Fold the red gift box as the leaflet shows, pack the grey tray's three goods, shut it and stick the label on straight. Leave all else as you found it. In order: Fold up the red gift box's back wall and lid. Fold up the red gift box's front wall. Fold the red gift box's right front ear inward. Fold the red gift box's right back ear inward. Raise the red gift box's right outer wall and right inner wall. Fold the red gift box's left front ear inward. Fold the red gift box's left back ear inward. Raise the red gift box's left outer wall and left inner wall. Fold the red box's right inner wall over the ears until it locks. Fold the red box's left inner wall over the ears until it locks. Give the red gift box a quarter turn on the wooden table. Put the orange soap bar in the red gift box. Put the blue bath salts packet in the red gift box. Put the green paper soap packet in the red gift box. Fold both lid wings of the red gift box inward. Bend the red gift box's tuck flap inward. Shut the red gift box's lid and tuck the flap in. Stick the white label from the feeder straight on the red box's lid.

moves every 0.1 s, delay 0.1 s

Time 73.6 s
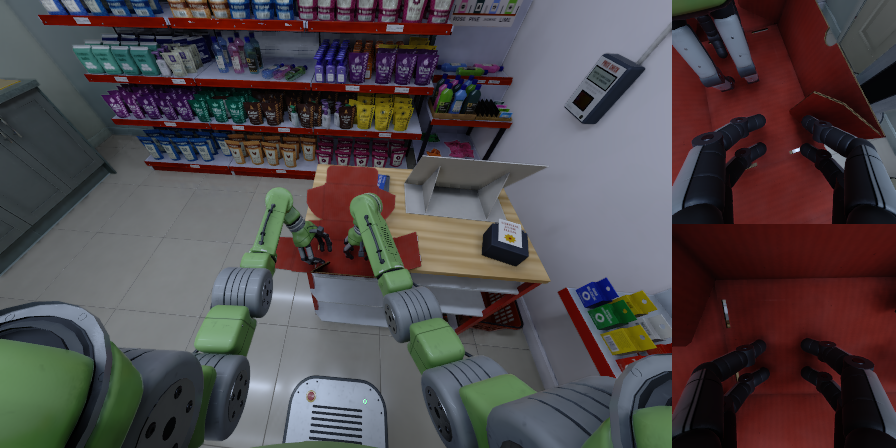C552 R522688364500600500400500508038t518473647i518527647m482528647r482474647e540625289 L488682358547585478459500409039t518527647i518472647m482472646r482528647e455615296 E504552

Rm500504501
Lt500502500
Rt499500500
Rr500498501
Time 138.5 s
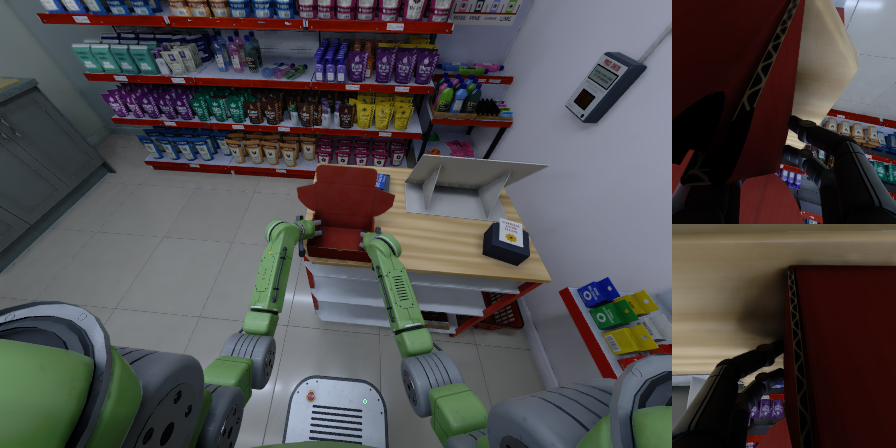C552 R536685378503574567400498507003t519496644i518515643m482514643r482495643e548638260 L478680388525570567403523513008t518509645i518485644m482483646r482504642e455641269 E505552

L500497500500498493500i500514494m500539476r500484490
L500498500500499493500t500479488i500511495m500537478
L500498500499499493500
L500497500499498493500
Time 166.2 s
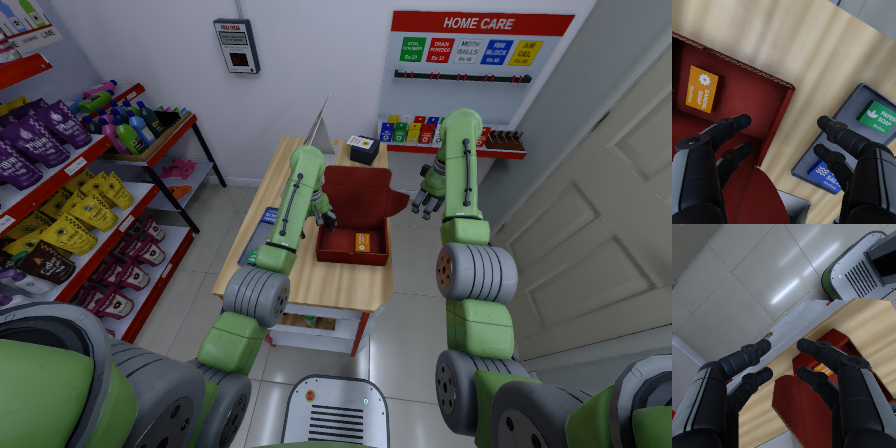C552 R568632367501600500430500429028t519478647i518522646m482522646r482478646e558591294 L481649363501600500406501466073t519544646i518456646m482456646r482545646e463607290 E505552

L445504528500469501500
L450510534500468501500
L456516539500466501500
L462522544501466501500
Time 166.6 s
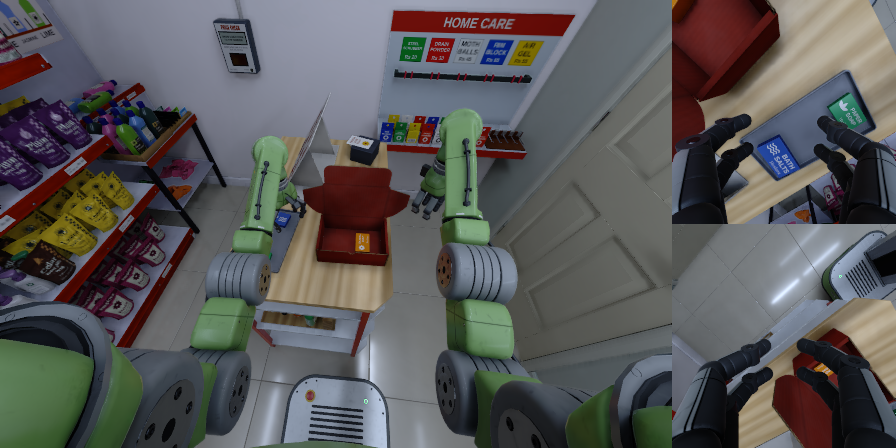C552 R568632367501600500430500429028t519478647i518522646m482522646r482478646e558591294 L458651374501600499430500429073t519544646i518456646m482456646r482545646e454604299 E505552

L468523544502468501500
L475520537502474501500
L483514526502482501500
L492506512502491500500e496496513
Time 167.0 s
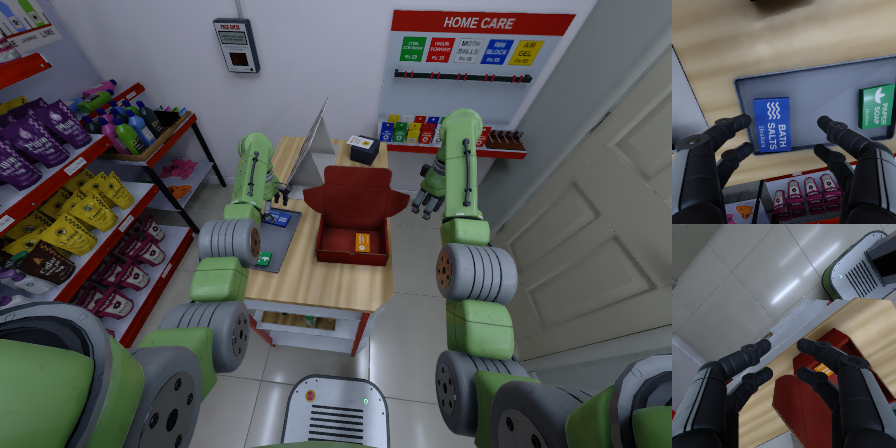C552 R568632367501600500430501429028t519478647i518522646m482522646r482478646e558591293 L444660391500600499468499405073t519544646i518455646m482456646r482545646e448597314 E505552

Le499502503
hold
L502498499
hold
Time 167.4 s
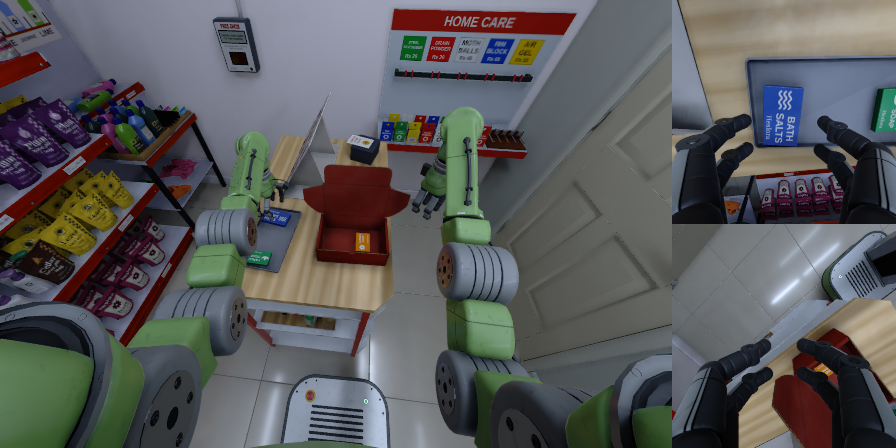C552 R568631367501600500430500429028t519478647i518522646m482522646r482478646e558590293 L441661395500600500476500403073t519544646i518456646m482456646r482545646e447596317 E505552

hold
hold
hold
hold
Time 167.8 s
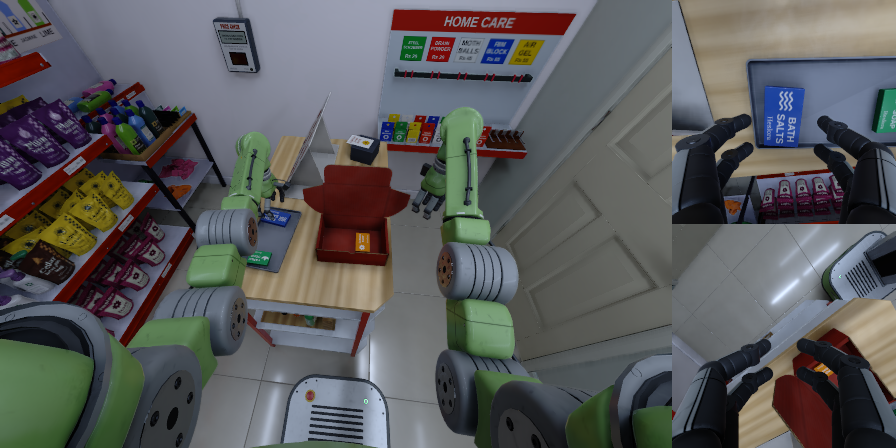C552 R568631367501600500430500429028t519478647i518522646m482522646r482478646e558590294 L441661395500600500475500403073t519544646i518456646m482456646r482545646e447596317 E505552

L501498498
hold
L501499498
hold
L500500498
L500508497
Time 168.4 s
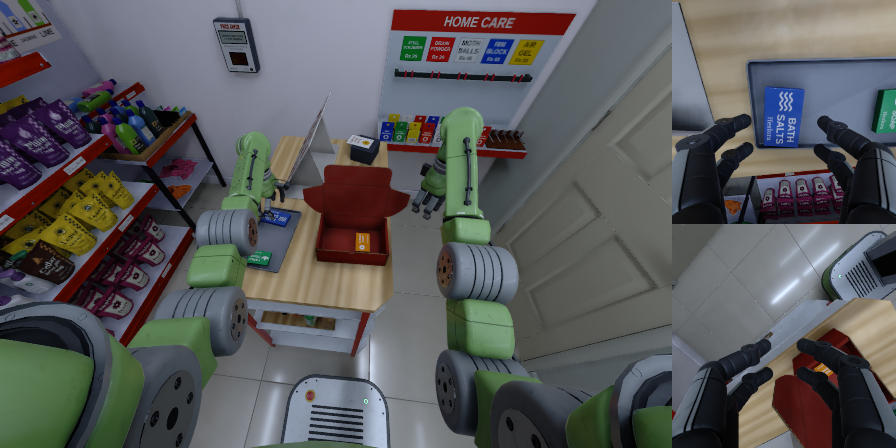C552 R568631367501600500430500429028t519478647i518522646m482522646r482478646e558590294 L442661395500600500475500403073t519544646i518456646m482456646r482545646e447596317 E505552

L499518495500501501500
L499522495
L500519497500501500500
L500516498
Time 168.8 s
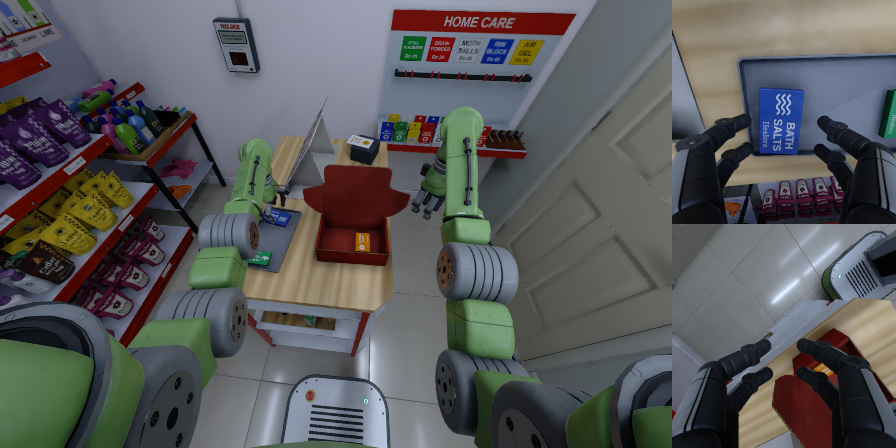C552 R568631367501600500430500429028t519478647i518522646m482522646r482478646e558590294 L441667394500600500474500403073t519544646i518456646m482456646r482545646e447599317 E505552

L500515498
L500509498
L500503498
hold
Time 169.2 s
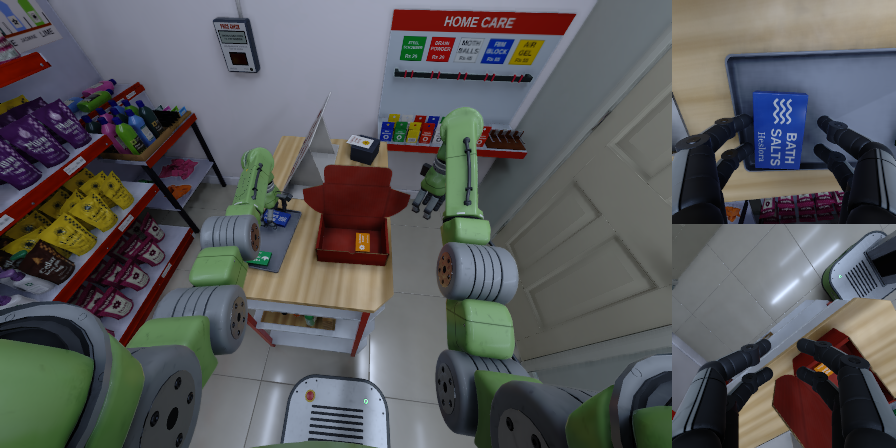C552 R568631367501600500430500429028t519478647i518522646m482522646r482478646e558590293 L441673394500600500474500403073t519544646i518456646m482456646r482545646e447600317 E505552

hold
Lt500498500i500502500m500502500r500498500
Lt500492500i500508500m500508500r500492500
Lt500488500i500512500m500512500r500488500
Lt500488500i500512500m500512500r500488500
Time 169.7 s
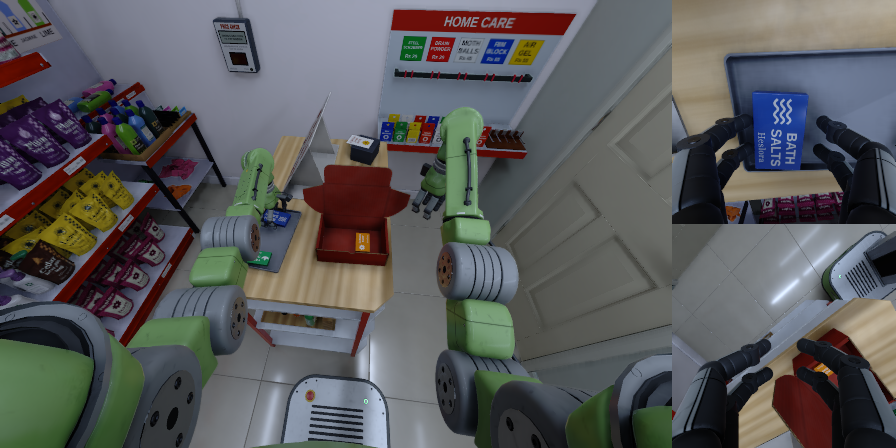C552 R568631367501600500430500429028t519478647i518522646m482522646r482478646e558590294 L441674394500600500474500403068t519542646i518458646m482458646r482542646e447601317 E505552

Lt500497500i500505500m500505500r500495500
Lt500495499i500509499m500509499r500492499
Lt500492498i500514497m500514497r500488497
Lm500513498r500488498
hold
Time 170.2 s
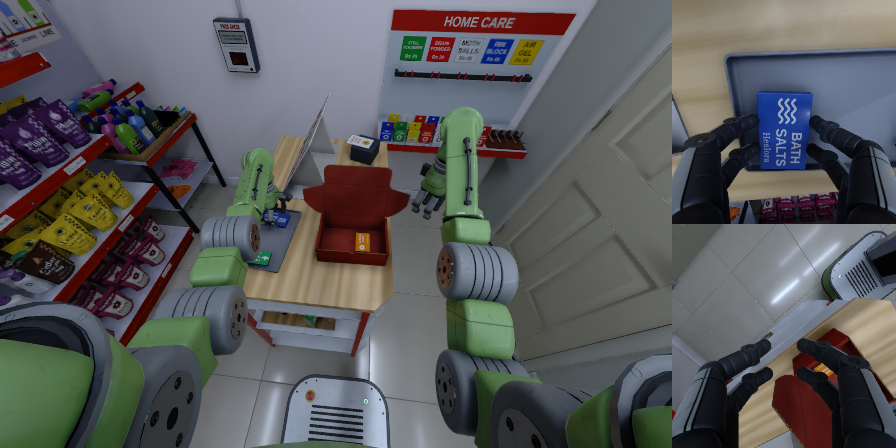C552 R568631367501600500430500429028t519478647i518522646m482522646r482478646e558590294 L441674394500600500474500403054t519535646i518465646m482465646r482535646e447600317 E505552

Li500512498
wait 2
L500493498
L500485498
L502476495501502500500
L506471490501504500500
L514472478502511499500e506512479
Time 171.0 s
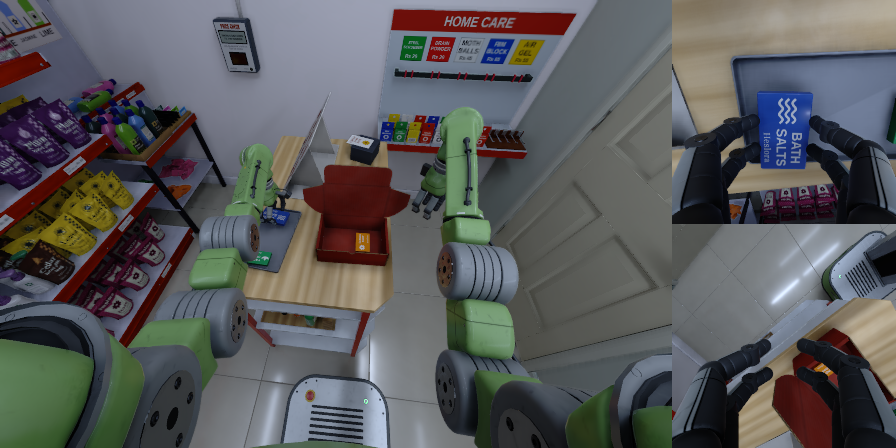C552 R568631367501600500430500429028t519478647i518522646m482522646r482478646e558590293 L442668393500600500473500404054t519535646i518465646m482465646r482535646e447600315 E505552

Re500501502 L522477466503518498500e509522467
L531481458504523498500
L538482457505523499500
L544481461505522500500
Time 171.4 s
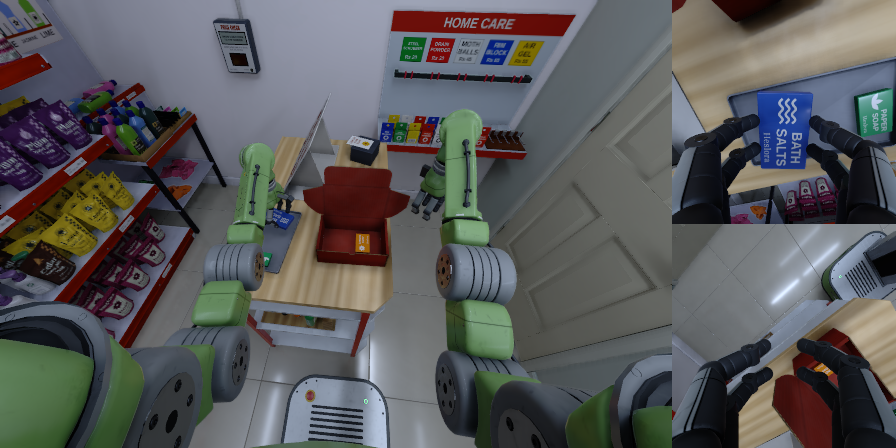C552 R568632367501600500430500429028t519478647i518522646m482522646r482478646e558592294 L450660382502600505453506412054t519535646i518465646m482465646r482535646e451609302 E505552

L548480467505520500500
L552482474504520500500
L554486479503521501500
L557490486500524502500
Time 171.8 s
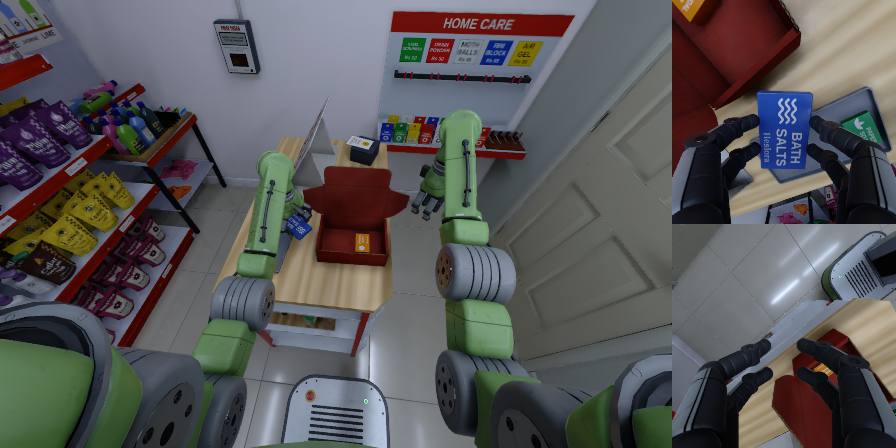C552 R568632367501600499430500429028t519478647i518522646m482522646r482478646e558592294 L469652369504599513429512431054t519535646i518465646m482465646r482535646e458613288 E505552

L559494492498526502500
L561497496496527503500
L562499499495527503500e531488521
L562499500495528504500e534487524
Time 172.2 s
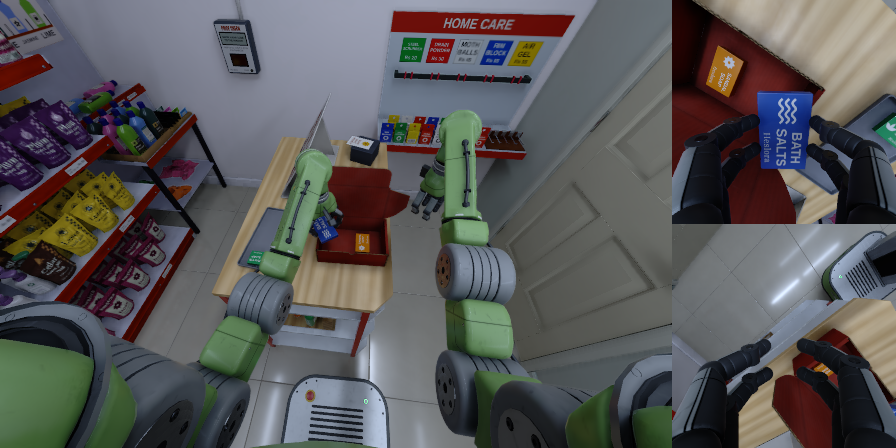C552 R568632367501600500430500429028t519478647i518522646m482522646r482478646e558592294 L493649365504599510409508460054t519535646i518465646m482465646r482535646e467610289 E505552

L560499500496528504500
L553498499497524503500
L541498499497519502500
L523499498498511500500
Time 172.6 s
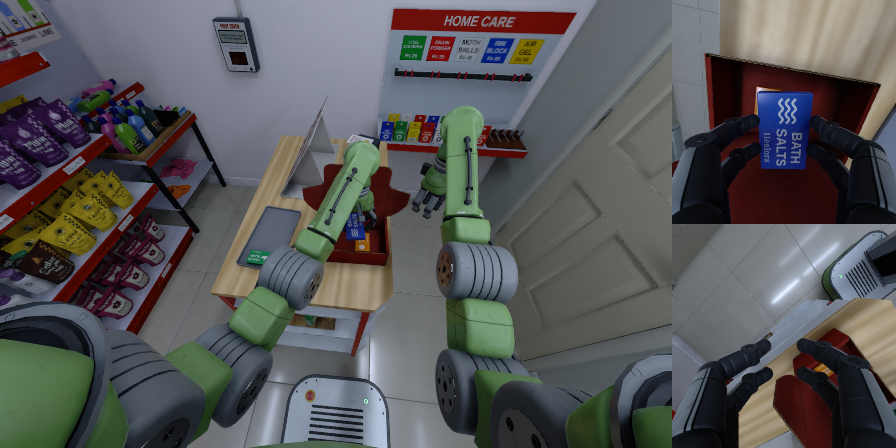C552 R568630367501600500430500429028t519478647i518522646m482522646r482478646e558591294 L518648365500600502400500497054t519535646i518465646m482465646r482535646e481602298 E505552

hold
L499499499501501499500
hold
hold
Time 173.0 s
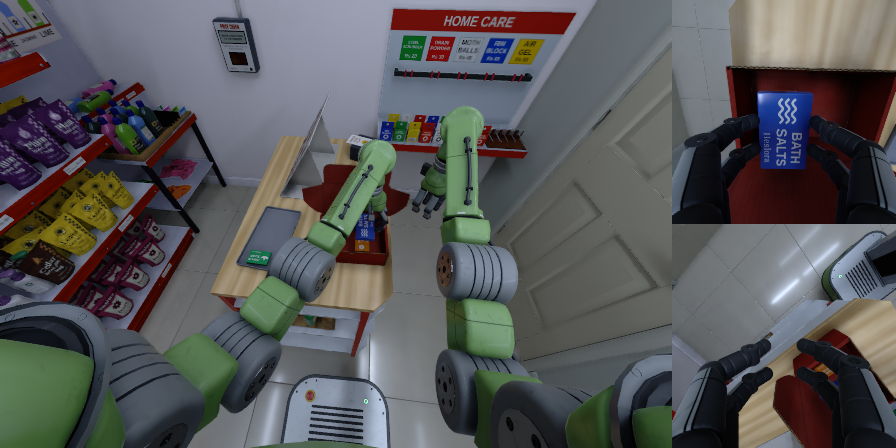C552 R568631367501600500430500429028t519478647i518522646m482522646r482478646e558591294 L524648365500600500400500508054t519535646i518465646m482465646r482535646e485600300 E504552

hold
hold
hold
L498499499
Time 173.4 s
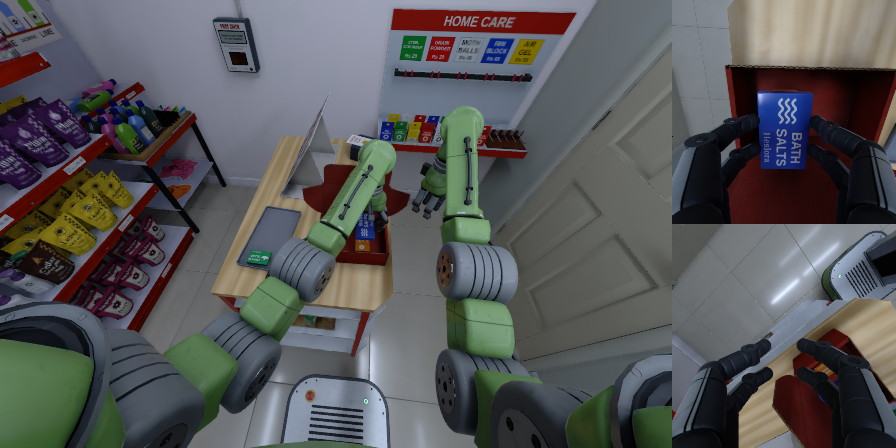C552 R568631367501600500430500429028t519478647i518522646m482522646r482478646e558591294 L524648366500600500400500508054t519535646i518465646m482465646r482535646e485600300 E505552

hold
hold
hold
L498508499
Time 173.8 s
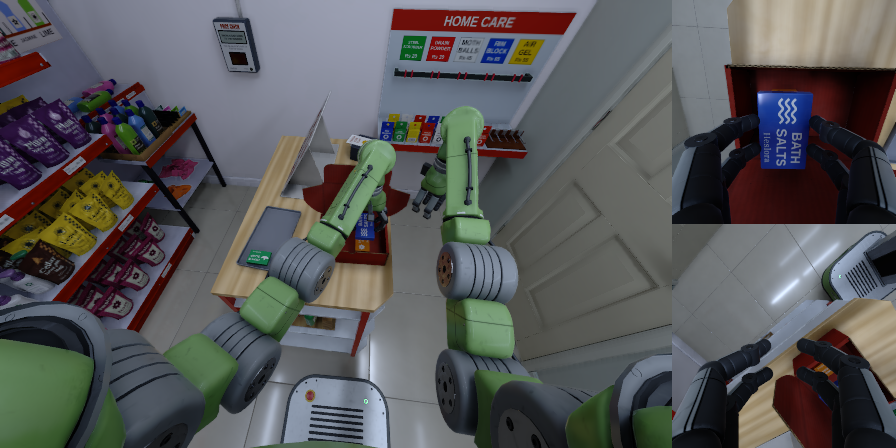C552 R568631367501600500430500429028t519478647i518522646m482522646r482478646e558591294 L524648366500600500400500508054t519535646i518465646m482465646r482535646e485600300 E505552

L498519498
L498530498
L499534499
L499531499
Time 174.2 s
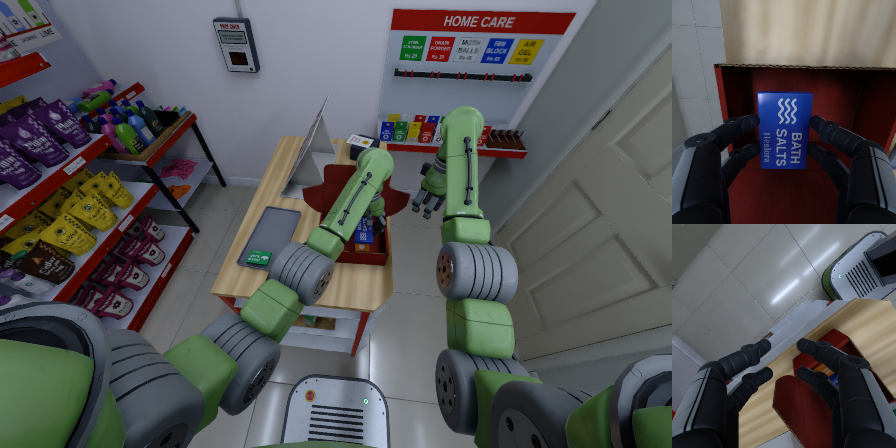C552 R568631367501600500430500429028t519478647i518522646m482522646r482478646e558591294 L524655366500600500400500508054t519535646i518465646m482465646r482535646e484604299 E505552

L499525499
L499517499
L499511498
hold
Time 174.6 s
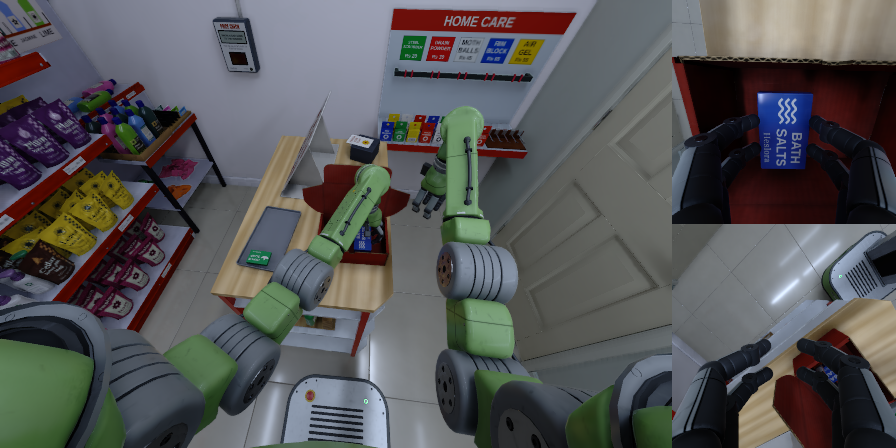C552 R568631367501600500430500429028t519478647i518522646m482522646r482478646e558591294 L524666366500600500400500508054t519535646i518465646m482465646r482535646e484609299 E505552

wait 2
L499499499
Lt500494499i500509499m500509499r500491499
Lt500498500i500503500m500503500r500497500
L499498499t500501500i500499500m500499500r500501500
Lt500501500i500499500m500499500r500501500
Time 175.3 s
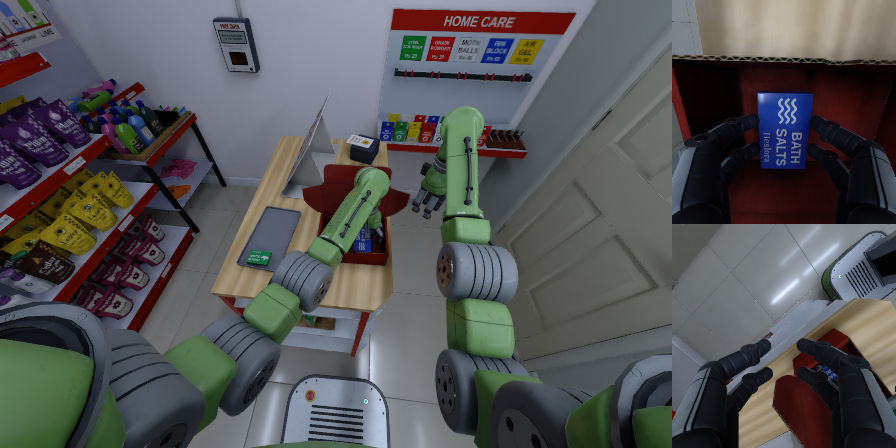C552 R568631367501600500430500429028t519478647i518522646m482522646r482478646e558591294 L524668366500600500400500508056t519536647i518464647m482464647r482536647e484610299 E505552

Lt500502500i500498500m500498500r500502500
Lt500503500i500498500m500498500r500503500
Lt500504500i500496500m500496500r500504500
hold
L499494499t500503500i500496500m500496500r500504500
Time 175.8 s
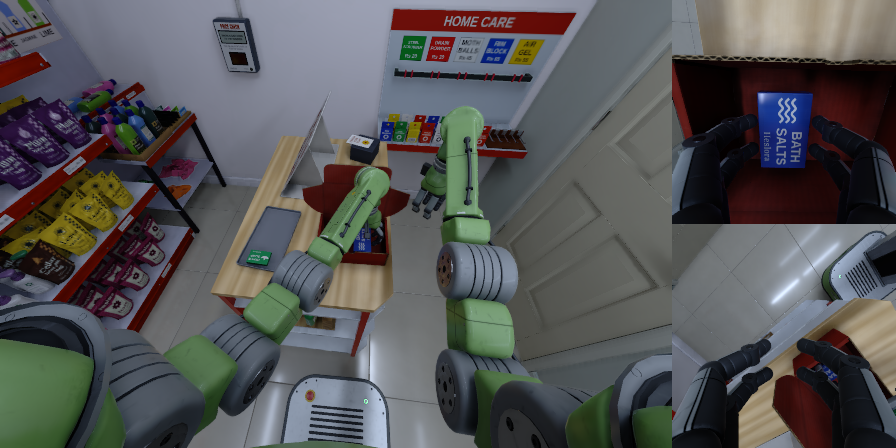C552 R568631367501600500430500429028t519478647i518522646m482522646r482478646e558591294 L524667366500600500400500508061t519539647i518462646m482462647r482539647e484610299 E505552

L499480499t500508500i500492500m500491500r500508500
L496468498t500509500i500491500m500490500r500509500
L487461496
L473465494i500496500
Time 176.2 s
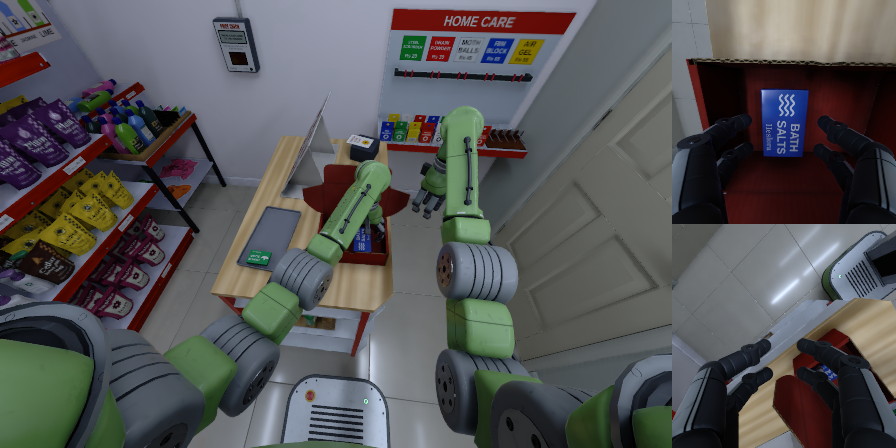C552 R568631367501600500430500429028t519478647i518522646m482522646r482478646e558591294 L523660366500600501400500508077t519547647i518454647m482454647r482546647e484607299 E505552

Re500499502 L455478491m500499500e477504491
L442493489499501500500
L435500488
L434501488499502501500
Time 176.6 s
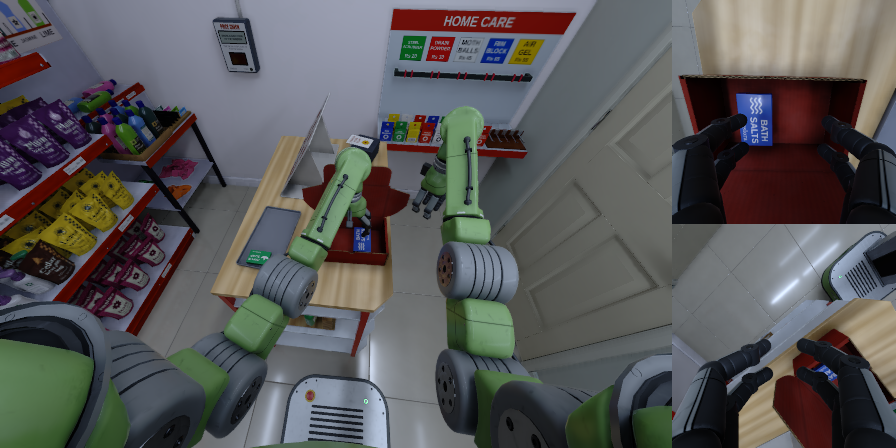C552 R568631367501600500430500429028t519478647i518522646m482522646r482478646e558590294 L507651363501600501400500508083t519549646i518451647m482450647r482549647e475608294 E504552

L434502487e470505482
L435504488499501501500
L436507488499501501500
L436511489499502501500
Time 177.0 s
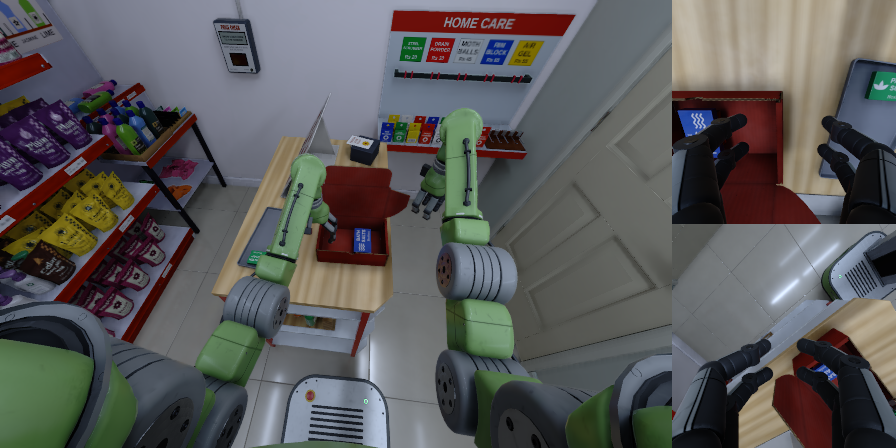C552 R568632367501600500430500429028t519478647i518522646m482522646r482478646e558591294 L481653358500600501401500510083t519550646i518451647m482450647r482549647e463612286 E505552

L436512490500502501500
L437514490500502500500
L437516490
L442515491500501501500
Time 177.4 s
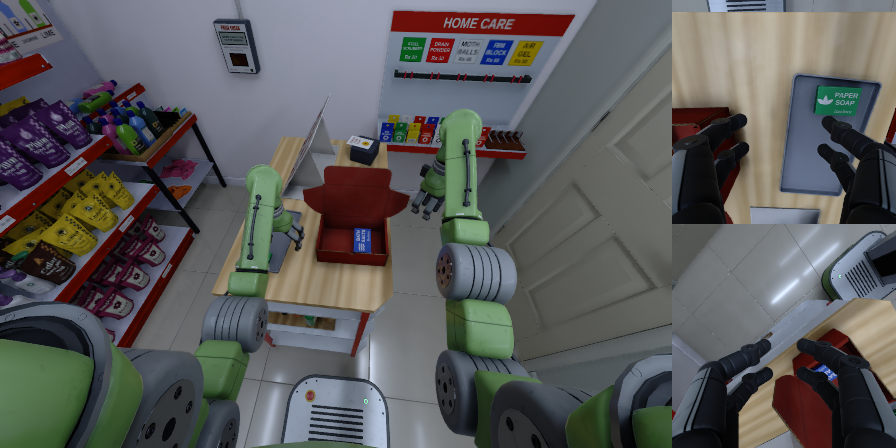C552 R568632367501600500430500429028t519478647i518522646m482522646r482478646e558591294 L455658354501600500401501513083t519550646i518451647m482450647r482549647e453617280 E505552

L453513492500501501500
L468508494500501501500
L484504497
hold
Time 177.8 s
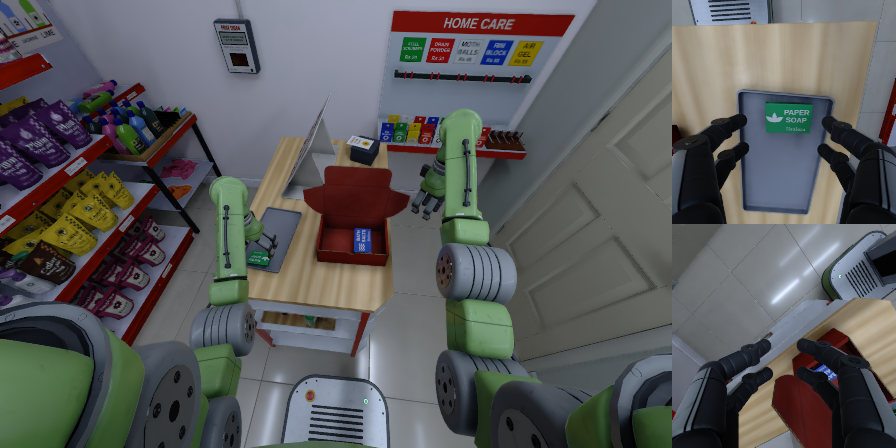C552 R569632367501600500430500429028t519478647i518522646m482522646r482478646e559591294 L435663351501600500401501515083t519550646i518451647m482450647r482549647e447621277 E505552

hold
hold
hold
hold
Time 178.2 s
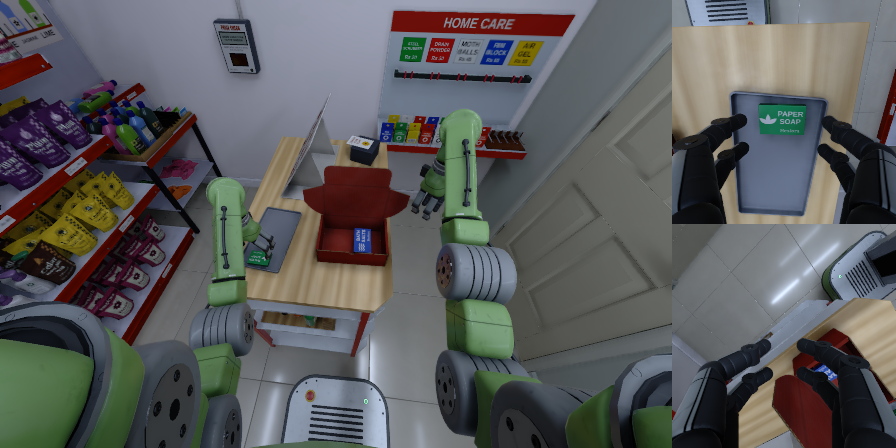C552 R568632367501600500430500429028t519478647i518522646m482522646r482478646e558591294 L434664351500600500401500515083t519550646i518451647m482450647r482549647e447622277 E505552

hold
L501499499
hold
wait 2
L503510497t500502500i500497500m500498500r500503500
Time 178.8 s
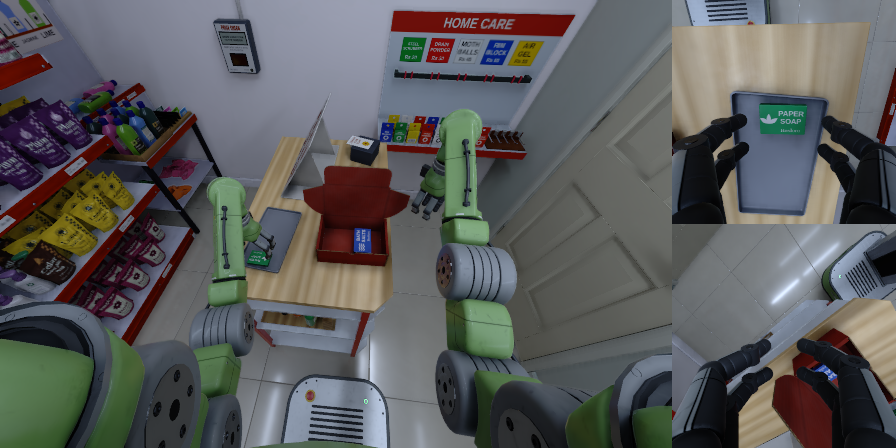C552 R568632367501600500430500429028t519478647i518522646m482522646r482478646e558591294 L434664351500600500401500515083t519550646i518451647m482450647r482549647e447622277 E505552

L506520496
L505522496500501500500t500502500i500498500r500502500
L503518498
L501516499
